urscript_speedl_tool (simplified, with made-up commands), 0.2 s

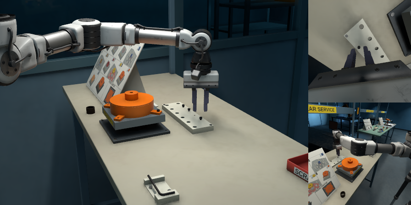R 142 426 1160, -1 100 -1, -100 -1 7, 24. Base. Camera 490, -1 33 94, 100 3 0

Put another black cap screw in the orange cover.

speedl(in_tool([-0.006, -0.012, 0.010, -0.01, 0.01, -0.01]), a=5)
rq_move(199)
set_base([0.000, 0.000, 0.00])
